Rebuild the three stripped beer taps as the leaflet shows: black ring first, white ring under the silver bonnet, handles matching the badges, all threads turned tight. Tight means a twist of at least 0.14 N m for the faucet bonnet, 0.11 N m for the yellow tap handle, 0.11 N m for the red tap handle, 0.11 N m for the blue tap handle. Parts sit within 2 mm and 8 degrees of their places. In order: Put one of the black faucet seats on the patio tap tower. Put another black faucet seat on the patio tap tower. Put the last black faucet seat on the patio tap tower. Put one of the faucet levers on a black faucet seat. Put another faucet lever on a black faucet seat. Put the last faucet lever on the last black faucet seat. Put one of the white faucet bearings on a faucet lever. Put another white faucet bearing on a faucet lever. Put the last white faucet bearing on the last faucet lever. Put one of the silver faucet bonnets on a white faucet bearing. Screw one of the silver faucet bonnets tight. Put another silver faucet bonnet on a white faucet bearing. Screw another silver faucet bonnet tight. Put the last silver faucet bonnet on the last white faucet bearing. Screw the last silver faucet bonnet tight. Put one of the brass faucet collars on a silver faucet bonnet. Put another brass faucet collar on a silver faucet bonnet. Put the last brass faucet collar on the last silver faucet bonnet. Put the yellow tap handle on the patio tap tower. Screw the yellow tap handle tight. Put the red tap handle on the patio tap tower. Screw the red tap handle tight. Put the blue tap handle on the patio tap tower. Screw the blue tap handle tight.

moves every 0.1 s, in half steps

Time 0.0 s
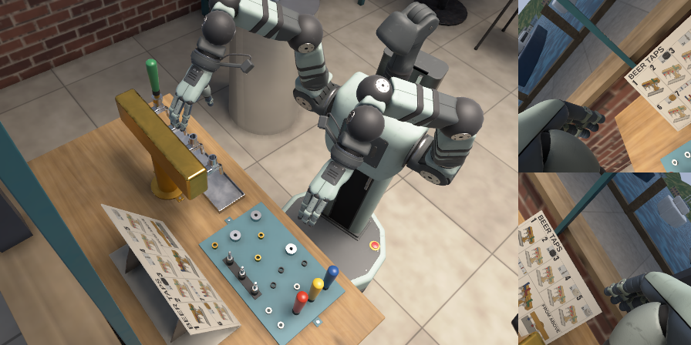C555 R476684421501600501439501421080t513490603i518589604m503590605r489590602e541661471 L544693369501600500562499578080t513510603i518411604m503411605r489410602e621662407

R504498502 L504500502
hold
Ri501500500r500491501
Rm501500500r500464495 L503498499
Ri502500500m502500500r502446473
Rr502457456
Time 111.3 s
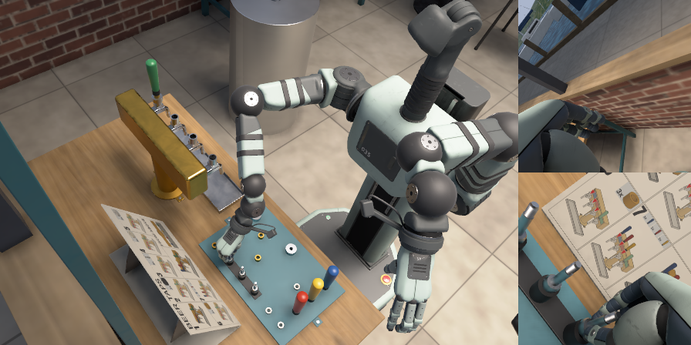C555 R498799384501600500429501429000t512532604i513548605m506537556r492534550e508707455 L569675312500600500509500600080t513510603i518411604m503411605r489410602e624642377

hold
R502498501
R504490502m500501498r500501498
R502476501
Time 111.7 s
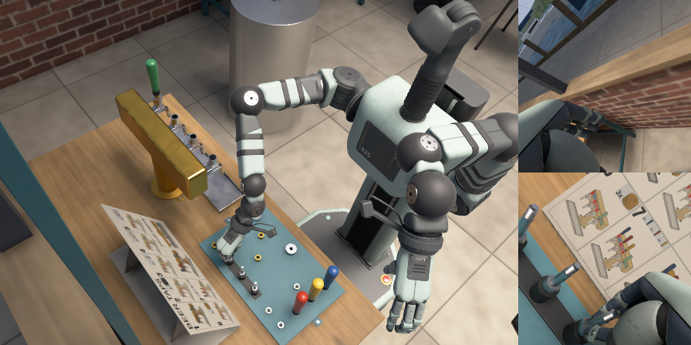C555 R498798384501600500429501429000t512532604i513549605m506538553r492535548e508706456 L569676311500600500509500600080t513510603i518411604m503411605r489410602e624642377

R501458503
R502432514498502499500e496464527
R504414529500504500500r500501499e496452540
R503414548500506500500
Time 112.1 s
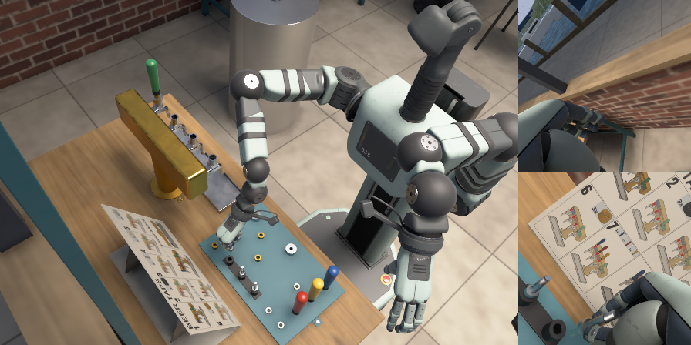C555 R499783388501600500428501431000t512532604i513549605m506538553r492536547e507698461 L569675311500600500509500600080t513510603i518411604m503411605r489410602e624642377

R504420564500510500500
R506424574500510500500
R506424574500510500500
R506424574503510499500
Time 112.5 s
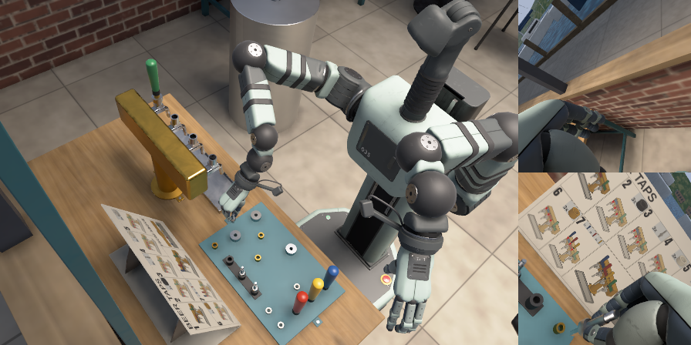C555 R500766404502600499423501437000t512532604i513549605m506538553r492536546e508687476 L569675312500600500509500600080t513510603i518411604m503411605r489410602e624642377

R504424573503510499500
R502426574500512500500e518472578
R496428576500512500500e520482578
R487430576502514501500e524484578
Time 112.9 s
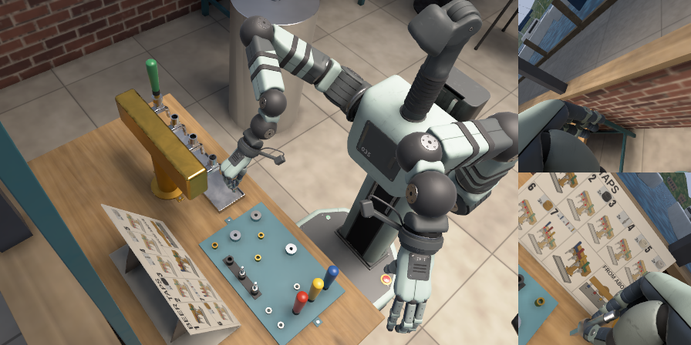C555 R500750420502600499418501443000t512532604i513549605m506538553r492536546e512680494 L569675312500600500509500600080t513510603i518411604m503411605r489410602e624642376

R479432576502516501500e535476575
R467438577501518498500e541476571
R459442576501520498500e535490566
R450454576502520501500
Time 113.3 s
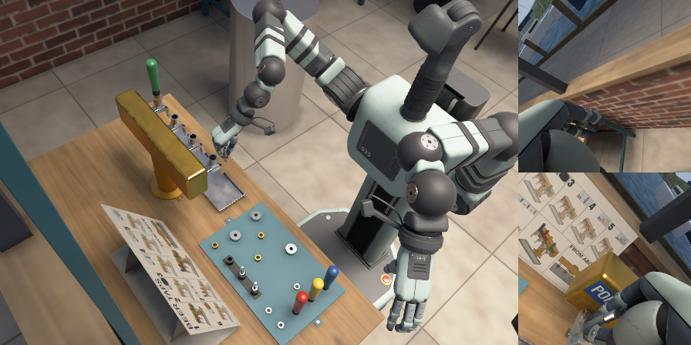C555 R492737437502600499411502455000t512532604i513549605m506538553r492536546e520676510 L569675312500600500509500600080t513510603i518411604m503411605r489410602e624642376

R441466576502520501500
R434478577502520501500
R430488575502520501500
R428496574500520500500
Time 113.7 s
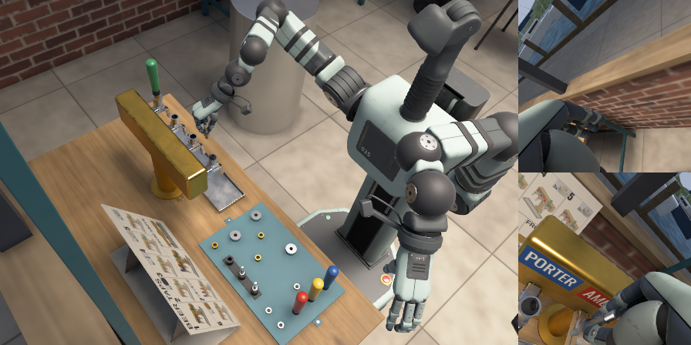C555 R477734454503600499405502469000t512532604i513549605m506538553r492536546e523683520 L569675312500600500509500600080t513510603i518411604m503411605r489410602e623642376

R429498572499518502500
R427498571501518503500
R428498570502520501500
R435500566502518501500
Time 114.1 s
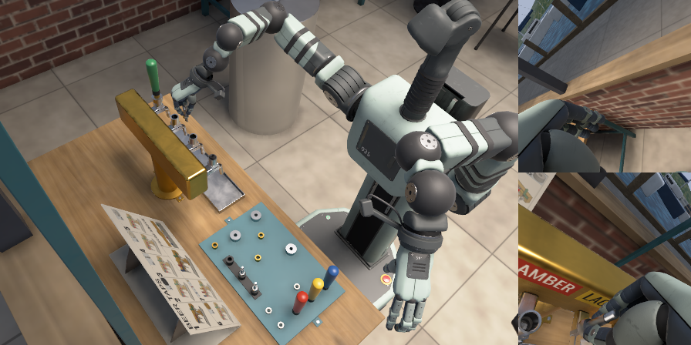C555 R460734470502600499401502483000t512532604i513549605m506538553r492536546e524688525 L569675312500600500509500600080t513510603i518411604m503411605r489410602e624642376

R443498559501516503500
R459498543501512503500
R476498526
R490496511
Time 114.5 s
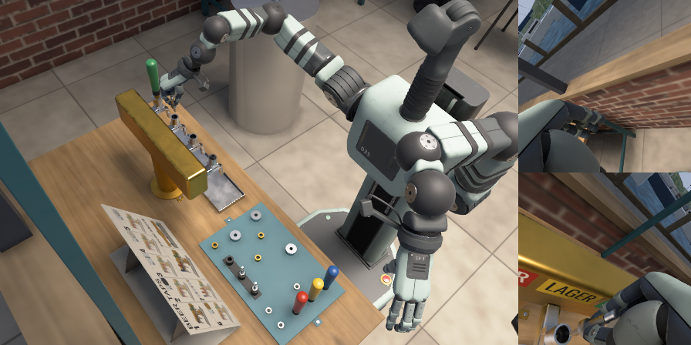C555 R452735479501600499401501490000t512532604i513549605m506538553r492536546e524689525 L569675312500600500509500600080t513510603i518411604m503411605r489410602e624642376

R499496502500502500500
hold
hold
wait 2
R504502500499502502500
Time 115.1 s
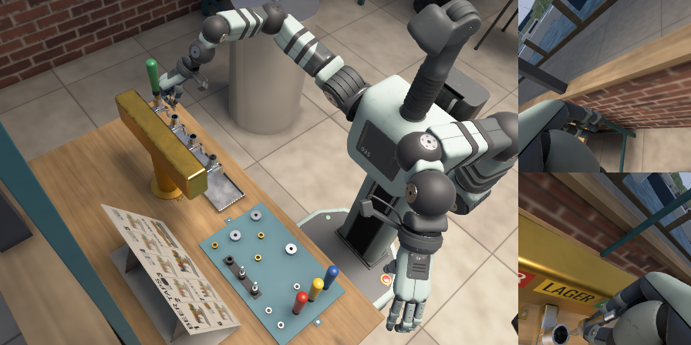C555 R452734479502600499400501490000t512532604i513549605m506538553r492536546e524689525 L569675312500600500509500600080t513510603i518411604m503411605r489410602e624642376

R504504500498506504500
R504508500496510505500
R505510498496512505500
R504516500497512505500
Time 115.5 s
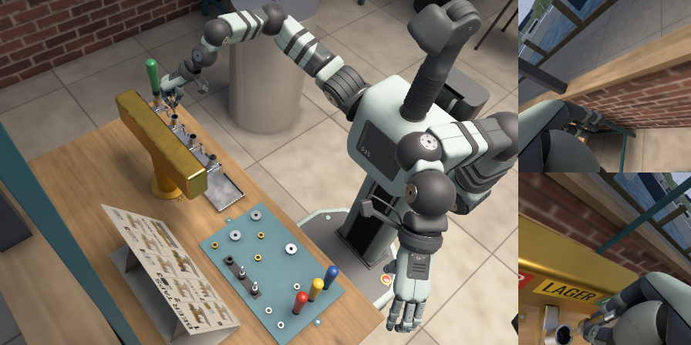C555 R452737479499600496400499497000t512532604i513549605m506538553r492536546e524691526 L569675312500600500509500600080t513510603i518411604m503411605r489410602e624642376

R504520500497510505500
R504520500499506502500t502508497
R504518500500504500500
R503510499
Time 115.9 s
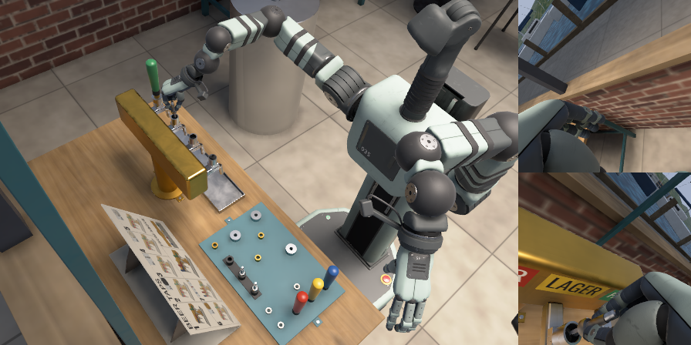C555 R452741479497600496400497502000t513532604i513549605m506538553r492536546e524693526 L569675312500600500509500600080t513510603i518411604m503411605r489410602e624642376

hold
hold
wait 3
R503500499
R503502499
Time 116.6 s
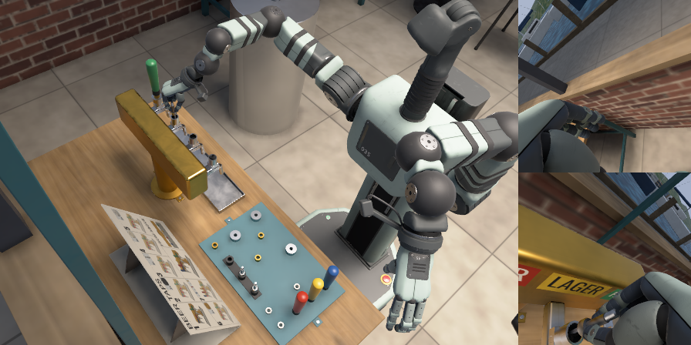C555 R452742479497600496400497503000t513532604i513549605m506538553r492536546e523693526 L569675312500600500509500600080t513510603i518411604m503411605r489410602e624642376

R504504500
R504506500
R503506499
R503506499
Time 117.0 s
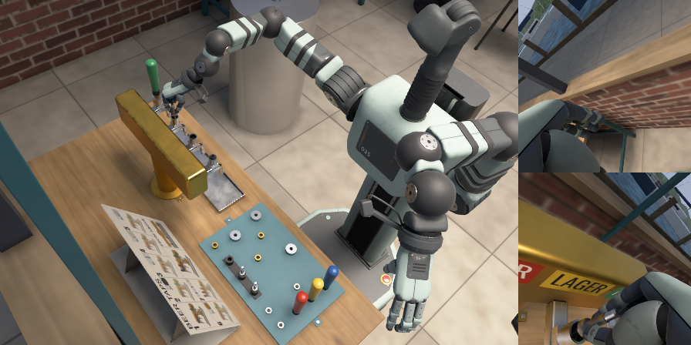C555 R452744478497600496400497503000t513532604i513549605m506538553r492536546e523694526 L569675312500600500509500600080t513510603i518411604m503411605r489410602e624642376

R504506500
R504506500
R502506501
R502506501
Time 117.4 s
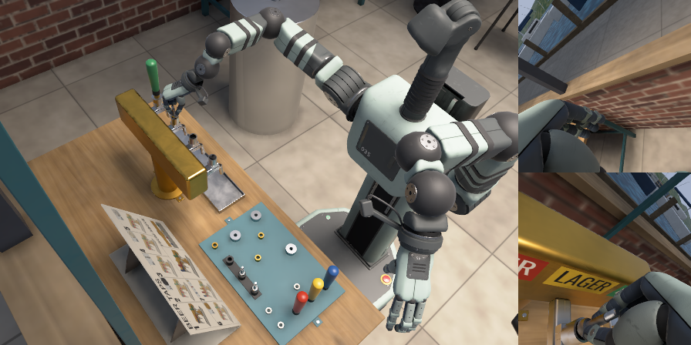C555 R452745479497600496400497503000t513532604i513549605m506538553r492536546e523695527 L569675312500600500509500600080t513510603i518411604m503411605r489410602e624642376

R503506499
R504506500
R504506500
hold
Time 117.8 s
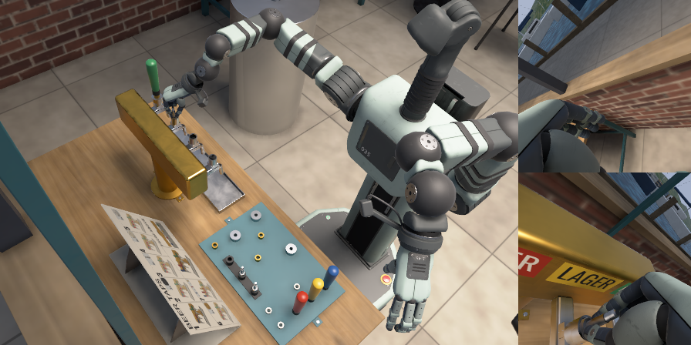C555 R452747479497600496400497503000t513532604i513549605m506538553r492536546e523695527 L569675312500600500509500600080t513510603i518411604m503411605r489410602e624642376

R503500499
hold
hold
hold
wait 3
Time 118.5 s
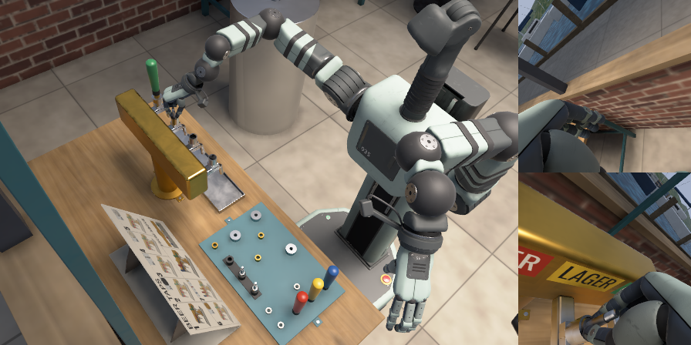C555 R452748479497600496400497503000t513532604i513549605m506538553r492536546e523695527 L569675312500600500509500600080t513510603i518411604m503411605r489410602e624642376

R505496498
hold
Rt500507498i501491497
R503498499
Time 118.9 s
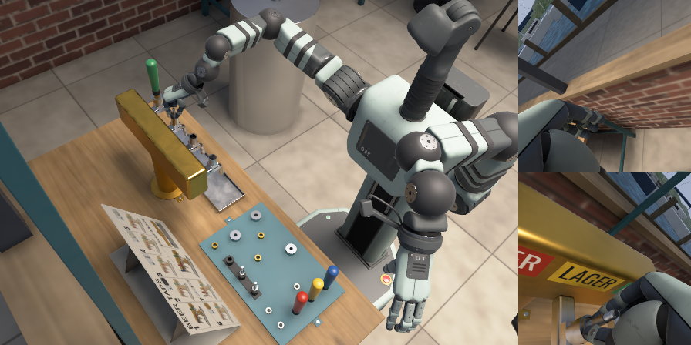C555 R452748478497600496400497503000t513532604i513549605m506538553r492536546e523695527 L569675312500600500509500600080t513510603i518411604m503411605r489410602e624642376

Rt500506499i501493498
R504498500500498500500t500502499i500498499
Rt501500500i500501500
Ri500501500
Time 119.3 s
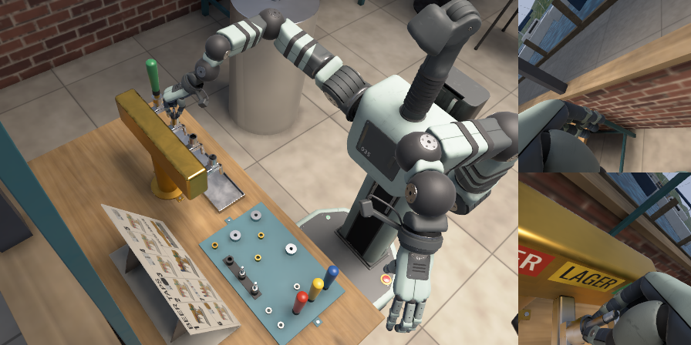C555 R452748478497600496400497502000t512531605i513550605m506538553r492536546e523696527 L569675312500600500509500600080t513510603i518411604m503411605r489410602e624642376

Rt501499500i500501500
Ri500501500
R503496499t500497500i499503500
R503488499t500493500i500506500m500499502r500499503
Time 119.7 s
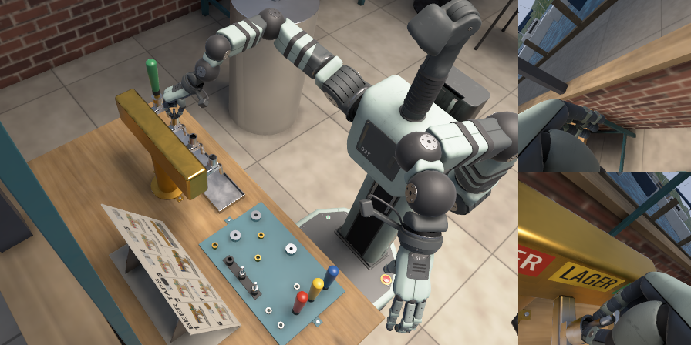C555 R452747478497600496400497502003t513529605i513552606m506538553r492536546e523696527 L569675312500600500509500600080t513510603i518411604m503411605r489410602e624642376

R503476499t500493500m500499503r500498505
R502456501i500503500m500499506r500498506e498490495
R505440498r500499505e498480490
R524436483m499500505r500500504
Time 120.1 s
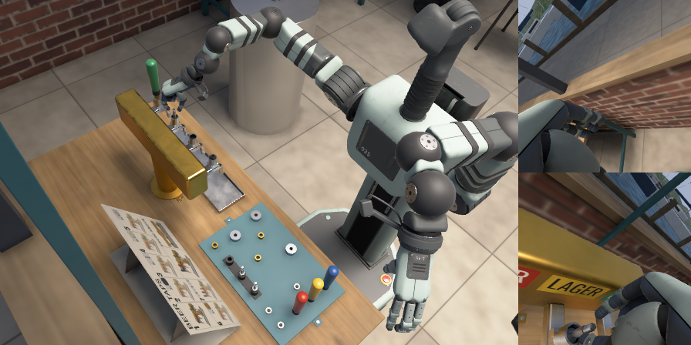C555 R452739478497600496400497502011t513523605i513557606m506537558r492534553e523693526 L569675312500600500509500600080t513510603i518411604m503411605r489410602e624642376

R544438464501498498500i500499500m499500504
R563464448
R576492439501498498500m500500502r500500501
R581506435501496498500
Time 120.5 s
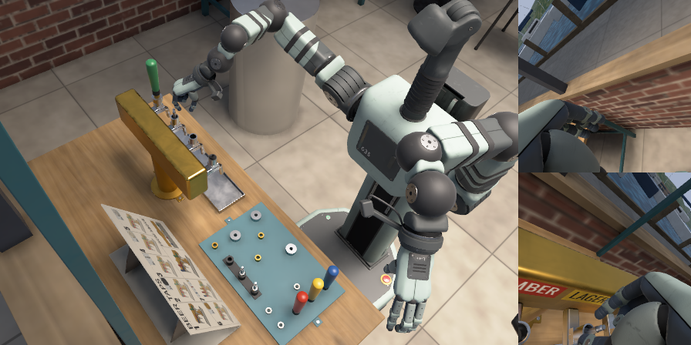C555 R464731468498600496400498501011t513523605i513556606m505536562r492534555e524684522 L569675312500600500509500600080t513510603i518411604m503411605r489410602e624642376

R581508435502496496500e511432463
R579510434502498496500e520416450
R580510432502498496500e522416437
R574516429e513432426
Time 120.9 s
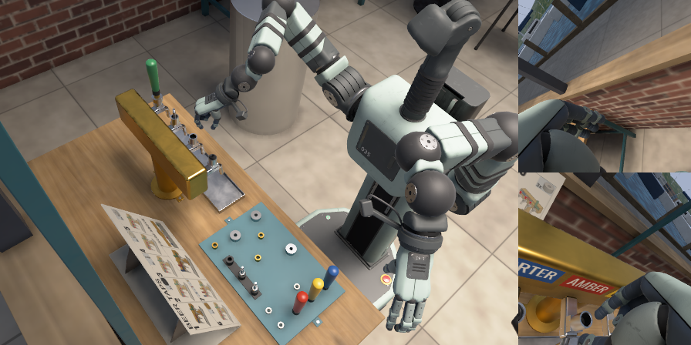C555 R481734453500600498400500498011t513523605i513556606m505536562r492534555e527668512 L569675312500600500509500600080t513510603i518411604m503411605r489410602e623642376

R567520426501498498500e502450419
R561528421501496498500
R553532419499496497500
R546538418499496497500
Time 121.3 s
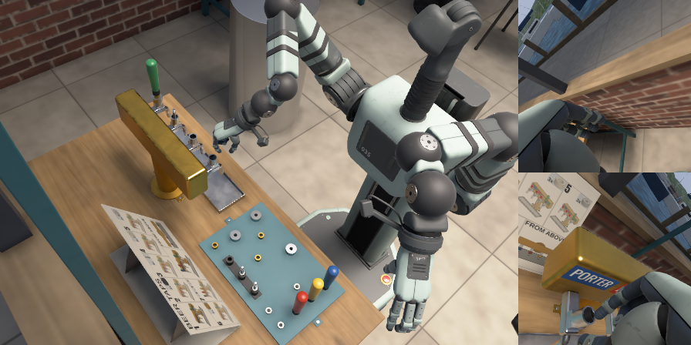C555 R494739436501600499400501496011t513523605i513556606m505536562r492534555e527659492 L569675312500600500509500600080t513510603i518411604m503411605r489410602e623642377

R540542417
R532546416500498500500
R526550415500496500500
R521552417
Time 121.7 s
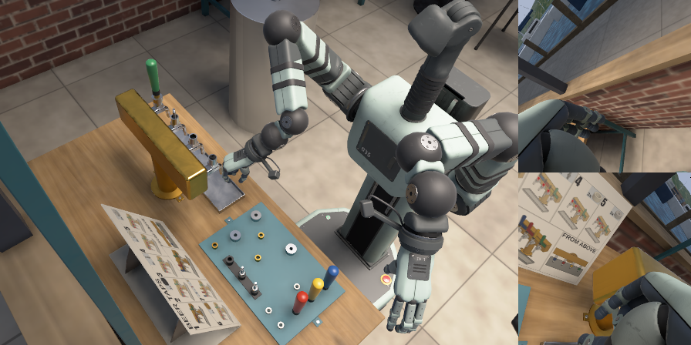C555 R501750417502600500400502494011t513523605i513556606m505536562r492534555e526659467 L569675311500600500509500600080t513510603i518411604m503411605r489410602e623642377

R518554418498496499500e495540404
R515554418e497546410
R515554418499496502500e505550411
R515554418
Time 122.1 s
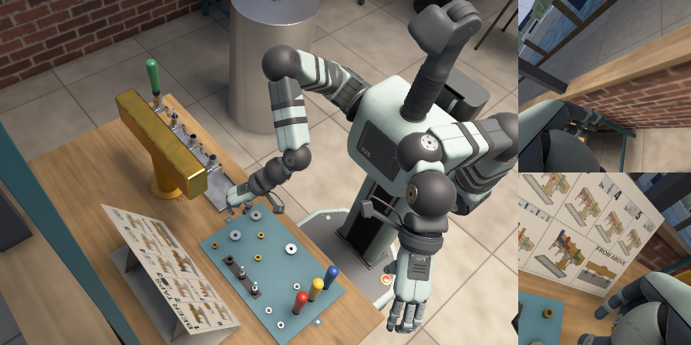C555 R504762398502600500400502492011t513523605i513556606m505536562r492534555e527669447 L569675311500600500509500600080t513510603i518411604m503411605r489410602e624642377

R515554418
R515554418498496499500
R514556420
R513558433e517570442
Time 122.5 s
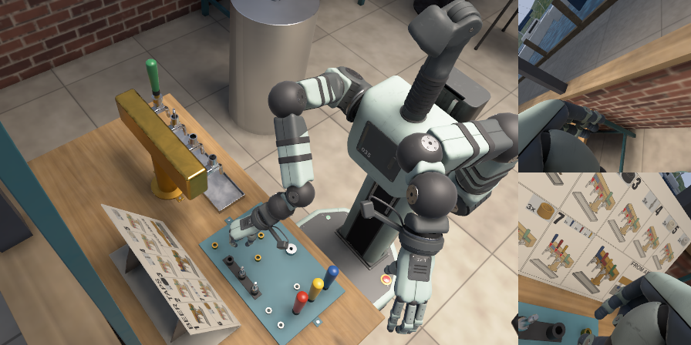C555 R507775380502600500401502490011t513523605i513556606m505536562r492534555e531681430 L569676311500600500509500600080t513510603i518411604m503411605r489410602e624642377

R510558452499498502500e513568455
R506546474
R503530493
R501514503
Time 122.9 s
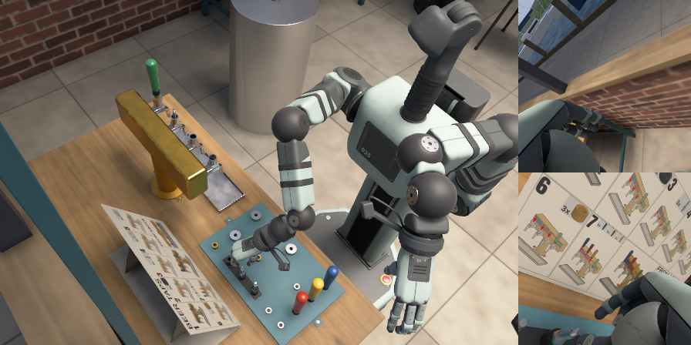C555 R508785373501600500401501489011t513523605i513556606m505536562r492534555e534692423 L569676311500600500509500600080t513510603i518411604m503411605r489410602e624642377

hold
hold
hold
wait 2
R498498504
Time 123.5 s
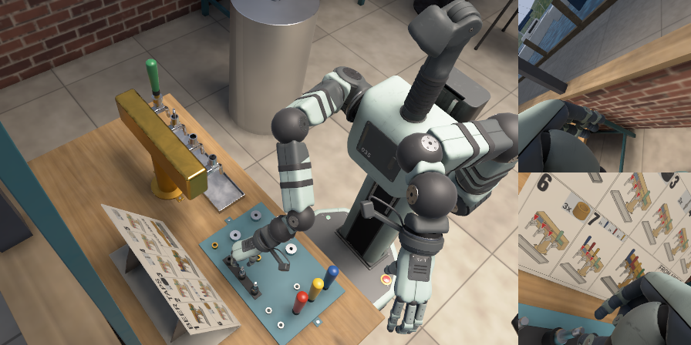C555 R508786373501600500401501489011t513523605i513556606m505536562r492534555e534692423 L569676311500600500509500600080t513510603i518411604m503411605r489410602e624642377

hold
R498498504
hold
hold
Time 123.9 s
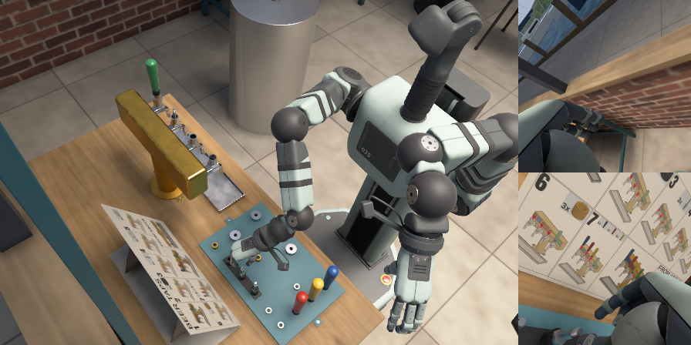C555 R508786373501600500401501489011t513523605i513556606m505536562r492534555e533692423 L569676311500600500509500600080t513510603i518411604m503411605r489410602e624642377

R503512504
R503526504
R504544502
R502554501
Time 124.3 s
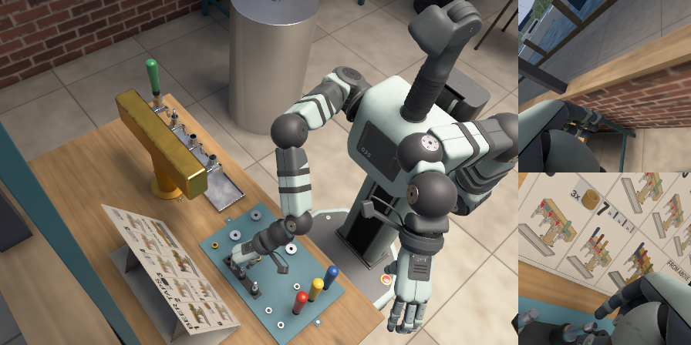C555 R508793373501600500401501489011t513523605i513556606m505536562r492534555e533696422 L569675311500600500509500600080t513510603i518411604m503411605r489410602e624642377

R501546503
R501528503
R503514504
hold
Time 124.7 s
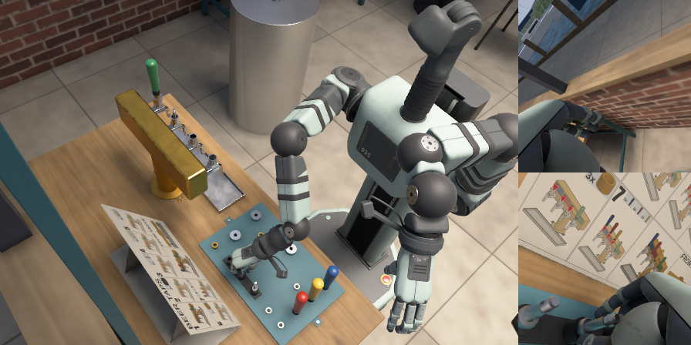C555 R508799373501600500401501489011t513523605i513556606m505536562r492534555e534702420 L569676311500600500509500600080t513510603i518411604m503411605r489410602e624642377

hold
Rt500502500i500497500
Rt499505500i500494500
Ri500494500
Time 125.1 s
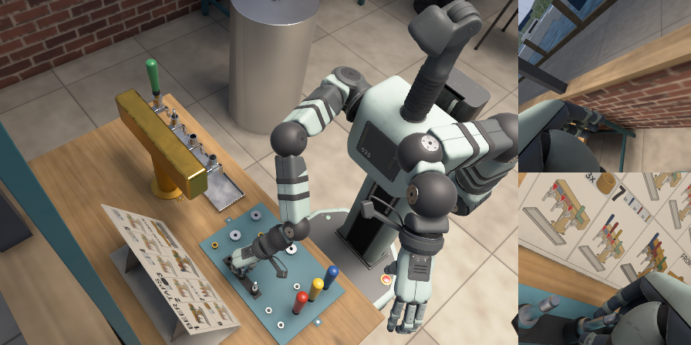C555 R508799373501600500401501489006t513525605i513552606m505536562r492534555e534702420 L569676311500600500509500600080t513510603i518411604m503411605r489410602e624642377

Rt500505500i501494500
Rt500505500i501494500
Rt500505500i501494500
Ri500498499
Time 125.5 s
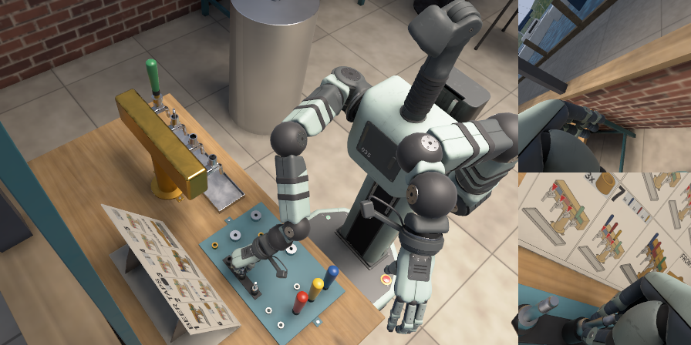C555 R508799373501600500401501489000t512529605i514548607m505536562r492534555e534702420 L569676311500600500509500600080t513510603i518411604m503411605r489410602e624642377

Rt501504498i501493497m500500499
Rt501508497i501489496m500500497r500500498
Rt501510496i501491496
R502500501i501493497m500500497r500500497
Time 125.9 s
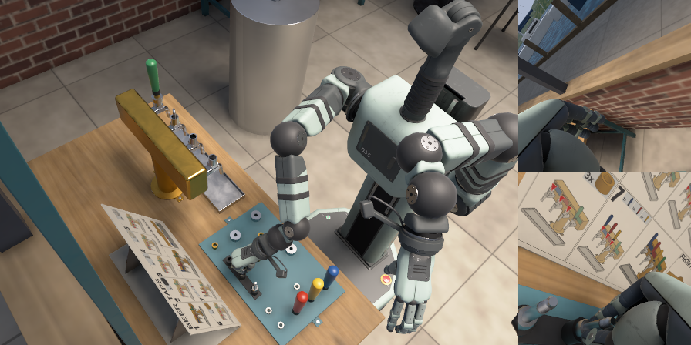C555 R508799373501600500401501489000t512528605i514544606m505537560r492534554e534702420 L569676311500600500509500600080t513510603i518411604m503411605r489410602e624642377

R502502501t501510497i501494497m500500497
R504506502i501494497r500500498
hold
R504504502i501494497m500500497r500500498
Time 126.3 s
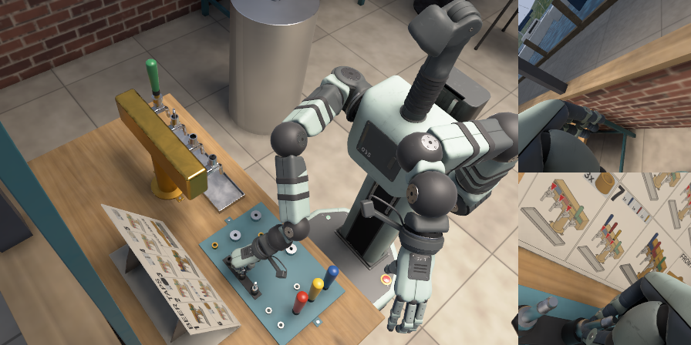C555 R508799373501600500401501490000t512528605i514544606m505537557r492534552e534702420 L569675311500600500509500600080t513510603i518411604m503411605r489410602e624642377

hold
Rt502510497i501494497r500500498
Rt502508498i501495498m500500499
R504500502t500503500i500499500m500500501r500501500
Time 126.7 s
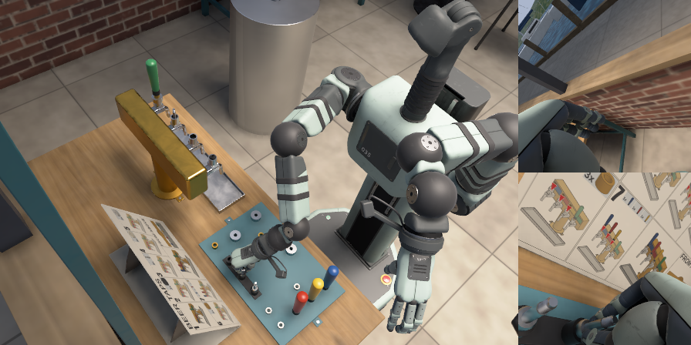C555 R508799373501600500401501490000t512528605i514544606m505537555r492534549e534702420 L569675311500600500509500600080t513510603i518411604m503411605r489410602e624642377

R504498502500498500500t500499500i500501500r500500501
R504498502
Rt500499499i500501500
R503500499
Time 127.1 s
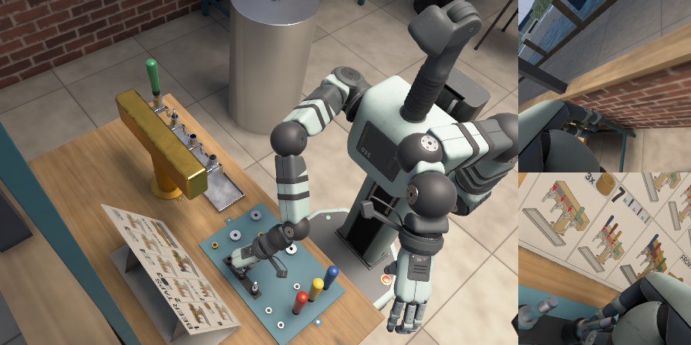C555 R508799373501600500401501489002t512526605i514545606m505537556r492534550e534702420 L569676311500600500509500600080t513510603i518411604m503411605r489410602e624642377

Rt500497500i499504501
R503500499t501493500i499510499m500500502r500500502
Rt501502500i500504500m500500507r500500505
Rt501506500i501495499
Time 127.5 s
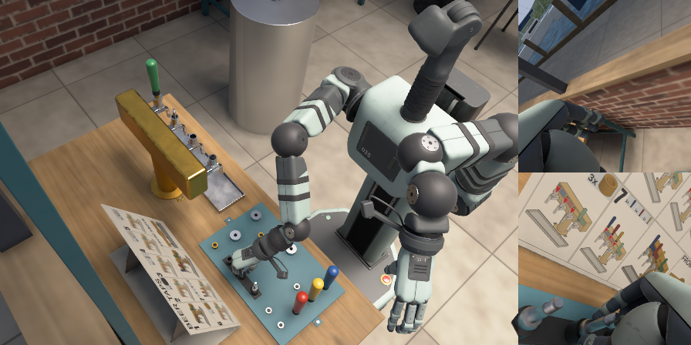C555 R508799373501600500401501489007t513524605i513551606m505536560r492534554e534702420 L569676311500600500509500600080t513510603i518411604m503411605r489410602e624642377

R498498504500502500500i500498500
Rt500506500i500499499
R501498503t500502500i500499499
Rt500504499i501491498m500500499
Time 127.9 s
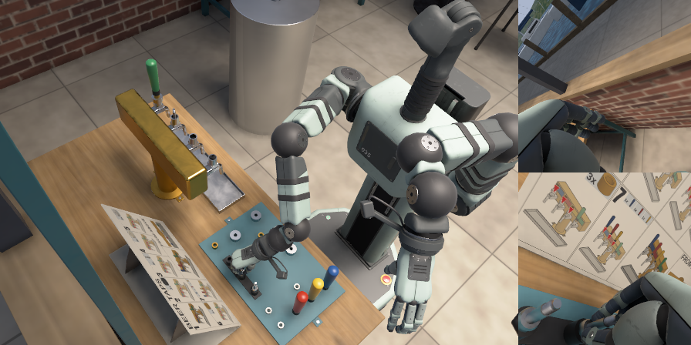C555 R508799373501600500401501489001t513529605i513549606m505537563r492534555e534702420 L569676311500600500509500600080t513510603i518411604m503411605r489410602e624642377

Rt500508497i502486496m500500497r500500497
hold
Rt501510497m500500497
R501502503i502490497m500500497r500500498
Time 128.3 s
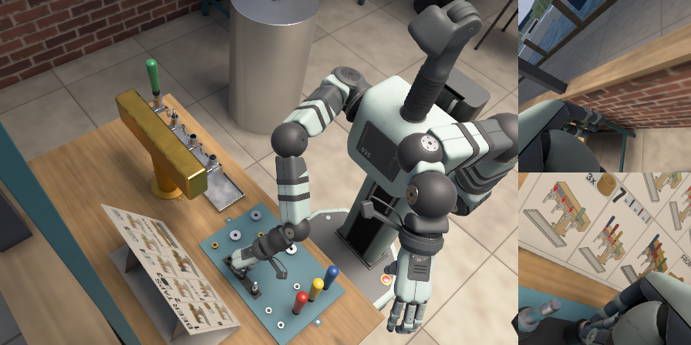C555 R508799373501600500401501489000t512529605i514546606m505537559r492534553e534702420 L569676311500600500509500600080t513510603i518411604m503411605r489410602e624642377

R501504503t501510497r500500498
Rm500500497r500500498
hold
Rm500500497r500500498
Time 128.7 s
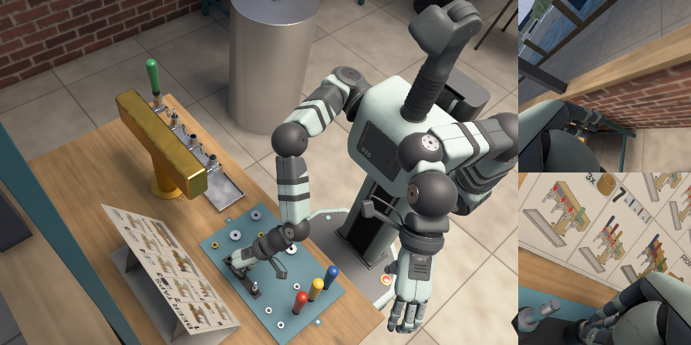C555 R508799373501600500401501490000t513529605i514545606m505537556r492534550e534702420 L569675311500600500509500600080t513510603i518411604m503411605r489410602e624642377

hold
hold
R504498502m500501498r500501498
R504490502
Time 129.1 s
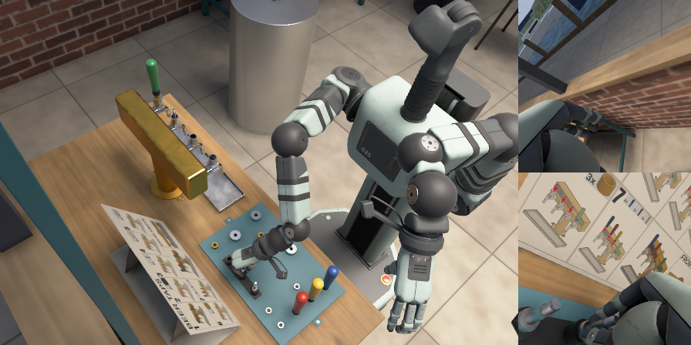C555 R508799373501600500401501489000t512529605i514546606m505538554r492535548e534702420 L569676311500600500509500600080t513510603i518411604m503411605r489410602e624642377

R501476503
R500458504t502507498i500493497r500501500
R499432511t502505499i500495498m500499502r500501501
R498410519m500499503r500500502
